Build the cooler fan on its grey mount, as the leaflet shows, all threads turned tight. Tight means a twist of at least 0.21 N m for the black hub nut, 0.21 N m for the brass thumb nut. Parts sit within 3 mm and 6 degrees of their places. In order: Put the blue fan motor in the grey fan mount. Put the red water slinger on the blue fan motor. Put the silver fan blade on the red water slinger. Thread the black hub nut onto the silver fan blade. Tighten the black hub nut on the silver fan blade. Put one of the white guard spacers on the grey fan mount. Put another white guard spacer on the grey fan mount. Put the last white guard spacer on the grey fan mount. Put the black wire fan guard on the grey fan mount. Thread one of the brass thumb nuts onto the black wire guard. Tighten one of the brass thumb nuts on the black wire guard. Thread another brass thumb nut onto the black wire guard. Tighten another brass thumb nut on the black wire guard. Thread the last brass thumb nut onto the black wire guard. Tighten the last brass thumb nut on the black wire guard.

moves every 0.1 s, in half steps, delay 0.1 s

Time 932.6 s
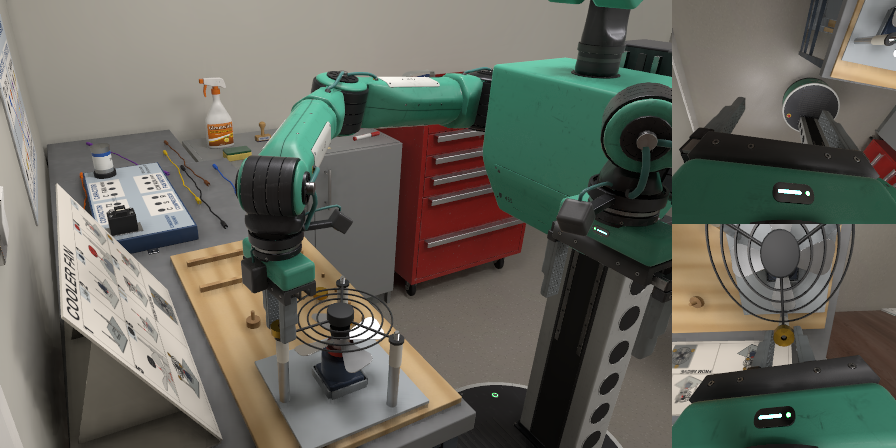C527 R485618396500600500531500405029e504559489 L573592368501600500455500589110e658558335

R502498505500614500500
R502498505500614500500
R502498505500614500500
R502498505500614500500
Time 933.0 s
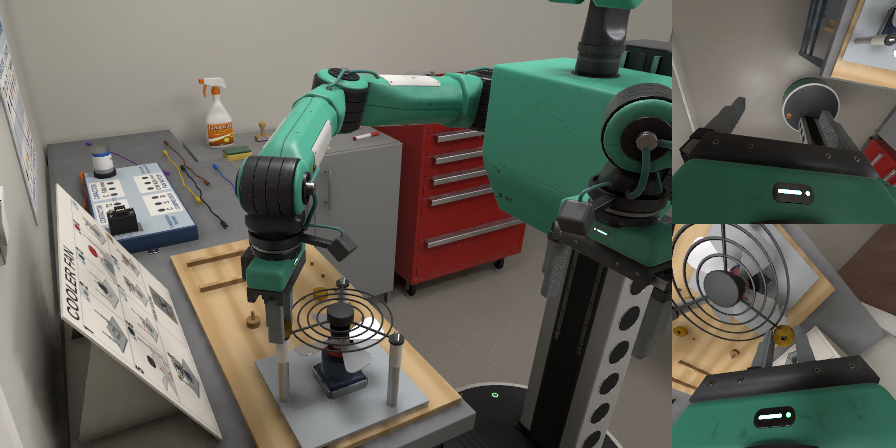C527 R485618396500600500451499413029e505557489 L573592368501600500455500589110e658558335

R503498503500612500500
R503498503500612500500
R503498503500608500500
R503498503500576500500
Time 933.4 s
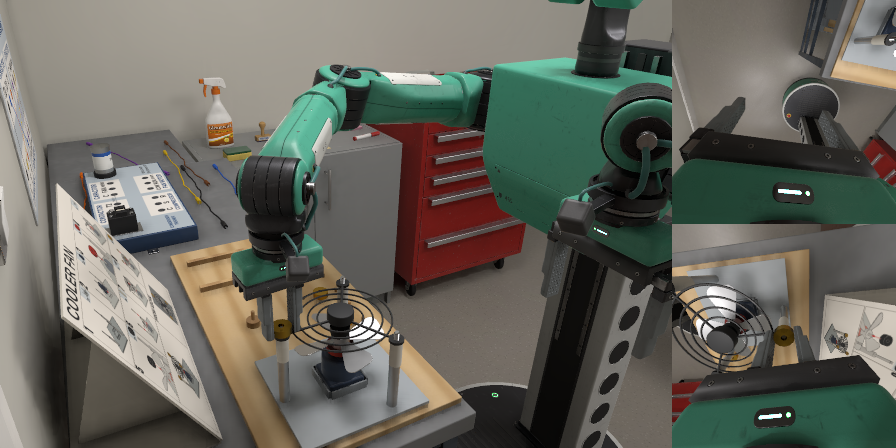C527 R485618396500600500406500466029e505556488 L573592368501600500455500589110e658558335

R503498503500534500500
hold
hold
R501498503500500500510
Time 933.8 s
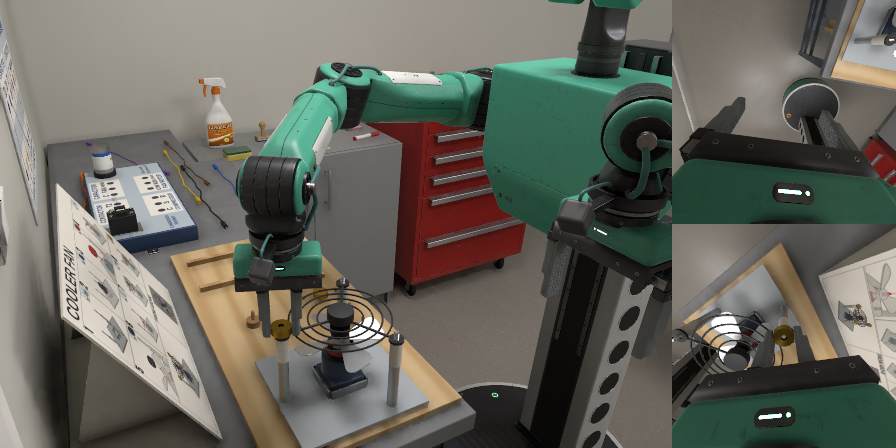C527 R485618396500600500401500490029e505556488 L573592368501600500455500589110e658558335

R501498503500500500508
hold
hold
R500498504500496500500
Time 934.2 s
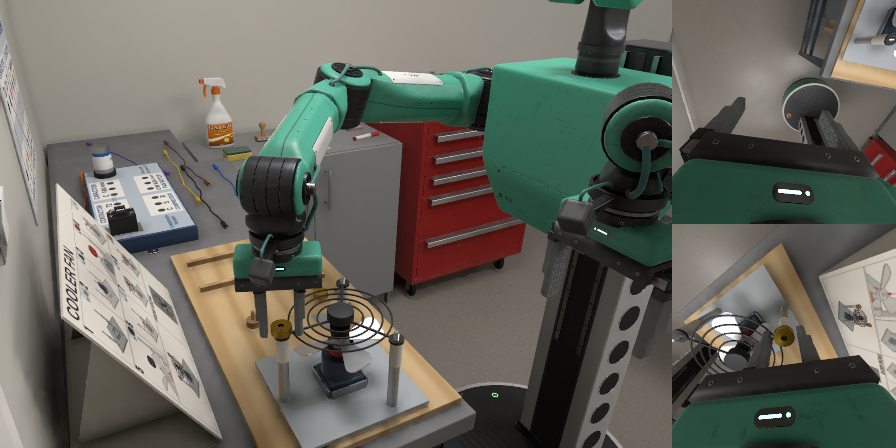C527 R485618396500600500401500490037e505556488 L573592368501600500455500589110e658558335

R502496505500464500500
R502496505498422499500
R501498503498396499500
R500500504500390500500
